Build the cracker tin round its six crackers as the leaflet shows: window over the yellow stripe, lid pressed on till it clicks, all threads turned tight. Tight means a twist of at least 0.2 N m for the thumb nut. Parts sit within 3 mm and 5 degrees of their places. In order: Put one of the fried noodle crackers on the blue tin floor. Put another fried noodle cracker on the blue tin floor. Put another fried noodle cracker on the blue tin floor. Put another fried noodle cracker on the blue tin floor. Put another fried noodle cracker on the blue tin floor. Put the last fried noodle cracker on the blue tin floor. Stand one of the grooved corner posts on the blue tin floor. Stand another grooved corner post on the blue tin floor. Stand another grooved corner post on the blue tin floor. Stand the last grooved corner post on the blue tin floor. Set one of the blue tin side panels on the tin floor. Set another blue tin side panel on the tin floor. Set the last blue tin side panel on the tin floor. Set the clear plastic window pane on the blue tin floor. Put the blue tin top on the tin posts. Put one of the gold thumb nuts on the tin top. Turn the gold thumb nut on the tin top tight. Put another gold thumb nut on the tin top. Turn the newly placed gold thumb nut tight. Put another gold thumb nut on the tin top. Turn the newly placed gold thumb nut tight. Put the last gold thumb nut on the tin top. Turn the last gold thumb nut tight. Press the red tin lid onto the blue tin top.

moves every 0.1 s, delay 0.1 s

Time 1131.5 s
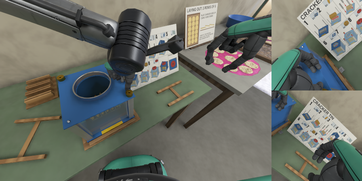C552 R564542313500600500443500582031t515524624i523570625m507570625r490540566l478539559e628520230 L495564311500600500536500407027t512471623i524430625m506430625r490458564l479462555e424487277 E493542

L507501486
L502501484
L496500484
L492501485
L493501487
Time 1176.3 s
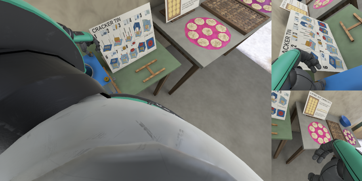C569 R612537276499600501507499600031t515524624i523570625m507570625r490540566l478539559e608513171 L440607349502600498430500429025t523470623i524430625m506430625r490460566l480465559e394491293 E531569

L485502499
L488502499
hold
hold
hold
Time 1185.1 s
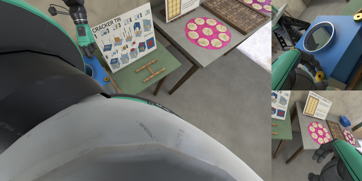C569 R612537275499600501507499600031t515524624i523570625m507570625r490540566l478539559e609513170 L435607347498600498485502599026t522476624i524433625m506438625r491460560l479460554e413499323 E531569

Lt495500500m500492501
L501498500t496499500m500499501r499499503l500500502
L500488500i499498500r499500502
L500476500i500501500m500502500r500500502l500500501
L500463500i500502500l500500502
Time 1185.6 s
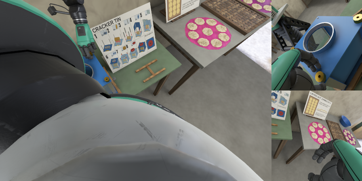C569 R612537275499600501507499600031t515524624i523570625m507570625r490540566l478539559e609513170 L435604347499600498485502599035t516477624i524427625m506428626r490460565l479461558e413496321 E531569

L501455500r500500501
L501452499e503471482
L501454499
L500463500
L500474501
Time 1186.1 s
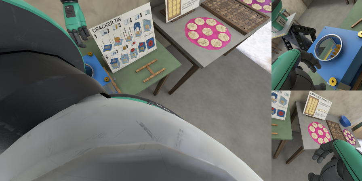C569 R612537276499600501507499600031t515524624i523570625m507570625r490540566l478539559e609513171 L435583347499600498485501599034t515477624i524429625m506429625r490460566l479461559e413483313 E531569

L500487500
hold
hold
hold
hold
L501500500
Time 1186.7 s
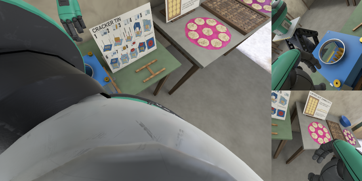C569 R612537275499600501507499600031t515524624i523570625m507570625r490540566l478539559e609513170 L435578347499600498485502599034t515477624i524429625m506429625r490460566l478461559e413482311 E531569

L504501501501498498500
L511502503502495495500e498502499
L519503506504492491500e495503498
L528503509506488487500e492504496
L536501513508484482500e488506494
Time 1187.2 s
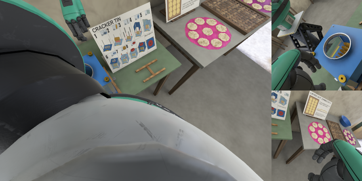C569 R612537275499600501507499600031t515524624i523570625m507570625r490540566l478539559e609513170 L443579350509599503475499597034t515477624i524429625m506429625r490460566l478461559e412483311 E531569

L542498517508479479500e486509494
L547492524508475476500e484511493
L551486530508471474500e483513493
L550479537507466472500e481516492
L546472543504462471500e481518492
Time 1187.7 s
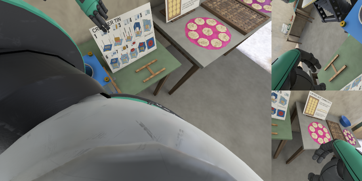C569 R612537275499600501507499600031t515524624i523570625m507570625r490540566l478539559e609513170 L468574364540587528435505576034t515477624i524429625m506429625r490460566l478461559e404488308 E531569

L539466547501459471500e481521492
L529464550497457471500e481523493
L519466550491455471500e482526494
L510472548485455472500e484527496
L503482542478456473500e486530498
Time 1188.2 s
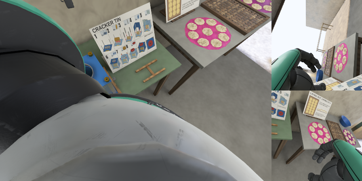C569 R612537275499600501507499600031t515524624i523570625m507570625r490540566l478539559e609513171 L482557391544571554414551503034t515477624i524429625m506429625r490460566l478461559e396499305 E531569

L499491534473459476500e488530499
L499503524469464480500e491532502
L502513515470471486500e494534505
L504519507474478495500e498535509
L505521502479487505500e501535511
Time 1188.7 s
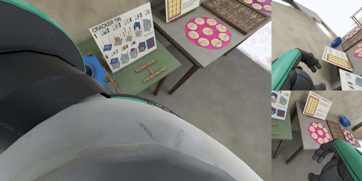C569 R612537275499600501507499600031t515524624i523570625m507570625r490540566l478539559e609513171 L482561399537584540441555440034t515477624i524429625m506429625r490460566l478461559e393514307 E531569

L504519499484495512500
L503518495487501515500
L502516490489505516500
L503513486490509516500
L503510483490512514500
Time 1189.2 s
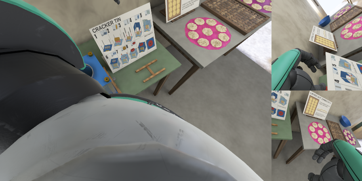C569 R612537275499600501507499600031t515524624i523570625m507570625r490540566l478539559e609513170 L483570395515597520430525433034t515477624i524429625m506429625r490460566l478461559e396528313 E531569

L503508481490513512500e509521509
L502506481491513509500e509521507
L502504482492513507500e508518506
L501502484494512505500e507512505
L501501487495510504500e506510504
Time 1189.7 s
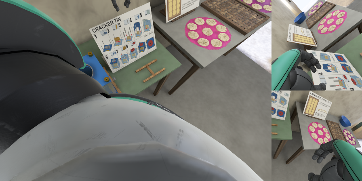C569 R612537275499600501507499600031t515524624i523570625m507570625r490540566l478539559e609513170 L484573385502600503414503450034t515477624i524429625m506429625r490460566l478461559e400537316 E531569

L501500490496507503500e505509503
L501500494498504502500
L500501497499502501500
hold
hold
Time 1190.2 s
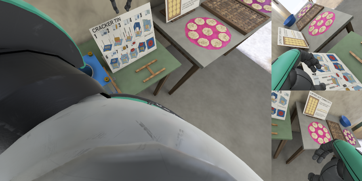C569 R612537275499600501507499600031t515524624i523570625m507570625r490540566l478539559e609513170 L484573383500600500411500454034t515477624i524429625m506429625r490460566l478461559e401539317 E531569

hold
L491505509t500501500i500499500m500499500
L480511520
L468518532
L460522539m500499500
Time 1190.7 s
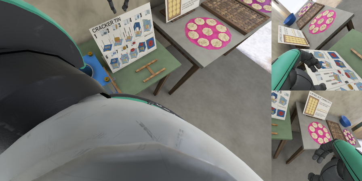C569 R612537276499600501507499600031t515524624i523570625m507570625r490540566l478539559e609513171 L477577390500600500411500454035t515478624i524428625m506428625r490460566l478461559e402540317 E531569

L456525544
L455525544499500500500
L456525543
L459523540
L468519532
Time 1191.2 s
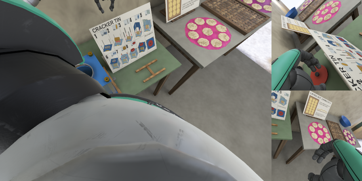C569 R612537275499600501507499600031t515524624i523570625m507570625r490540566l478539559e609513170 L456589411501600498411500455036t515478624i524428625m506427625r490460566l478461559e412548323 E531569

L479513522
L489506511
hold
hold
hold
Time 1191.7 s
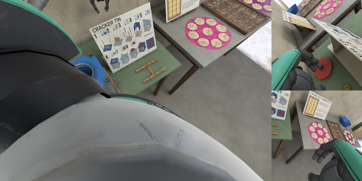C569 R612537275499600501507499600031t515524624i523570625m507570625r490540566l478539559e609513171 L450593417500600499411499455036t515478624i524428625m506427625r490460566l478461559e417548327 E531569

hold
R509508496500499500500
R518518492500498500500
R528527487500498500500
R532531485500497500500
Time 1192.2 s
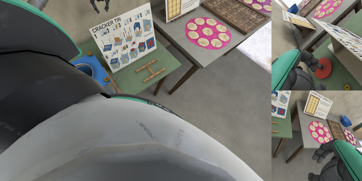C569 R620545272499600500504500600031t515524624i523570625m507570625r490540566l478539559e605510167 L450593417500600499411499454036t515478624i524428625m506427625r490460566l478461559e417548327 E531569

R529527487
R521519491500498499500
R511510496
hold
hold
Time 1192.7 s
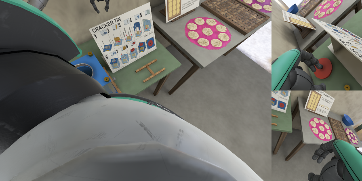C569 R628552269500600500501500600031t515524624i523570625m507570625r490540566l478539559e603509165 L450593417499600499411499454036t515478624i524428625m506427625r490460566l478461559e417548327 E531569

hold
hold
R500502499 L500502500
R500507500e500507501 L500507500e501510500
R500514500e501515501 L500515500e502521500
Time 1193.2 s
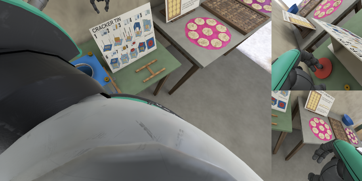C569 R627553268500600500502500600031t515524624i523570625m507570625r490540566l478539559e603508165 L450593417500600499411499454036t515478624i524428625m506427625r490460566l478461559e417548327 E531569

R500522501499500501500e501522502 L501524500e503530501
R500526501e500523501 L501528500e503532501
R500527501e499522501 L500527500e503531501
R500524500e498520500 L500523500e502527501
R500521499e498519500 L500521500e501525501
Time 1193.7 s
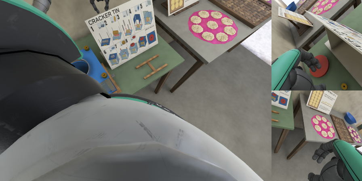C571 R626554267499600499501501600031t515524624i523570625m507570625r490540566l478539559e602507163 L449595415500600499411499454036t515478624i524428625m506427625r490460566l478461559e417551325 E531569

R500521499e498519500 L500521500e500525501
R500521500e498520501 L500521500e500526501
R500521501e499521501 L500521500e500526501
R500519501e499520501 L500519500e500525501
R500519500e498519501 L500519500e500524501
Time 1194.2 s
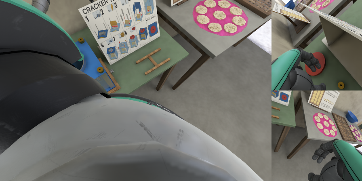C572 R625553265499600499502501600031t515524624i523570625m507570625r490540566l478539559e600507161 L447594413500600499411499454036t515478624i524428625m506427625r490460566l478461559e416554323 E531569

R500519499e497519500 L500519499e500524501
R500519499e497519500 L500519499e500525501
R500515499e497519500 L500514500e500524502
R499509499e497517500 L500508500e500520502
L500501500
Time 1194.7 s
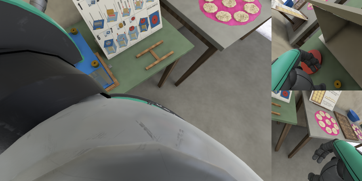C574 R623550261499600500501501600031t515524624i523570625m507570625r490540566l478539559e597505158 L445591409500600499411499454036t515478624i524428625m506427625r490460566l478461559e414555320 E531569

hold
R500499500
R500501500500500500500
hold
hold
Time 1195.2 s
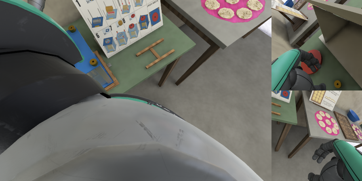C574 R623549261499600500501500600031t515524624i523570625m507570625r490540566l478539559e597505158 L445590409500600499411499454036t515478624i524428625m506427625r490460566l478461559e414555320 E531569

L500500500e494493499
Le488485499
Le486480499
L500500500e488480500
Le489480499
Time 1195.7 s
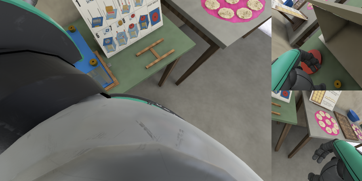C574 R623549261499600500501500600031t515524624i523570625m507570625r490540566l478539559e597505158 L445590409499600499411499454036t515478624i524428625m506427625r490460566l478461559e409548320 E531569

Le491481500
Le492482500
Le494483500
L499500500e495485499
Le497486501
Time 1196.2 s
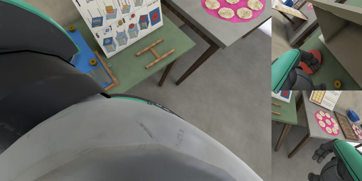C574 R623549261499600500501500600031t515524624i523570625m507570625r490540566l478539559e597505158 L445590409499600499411499454036t515478624i524428625m506427625r490460566l478461559e405539320 E531569

Le498487502
hold
Le498490499
hold
hold
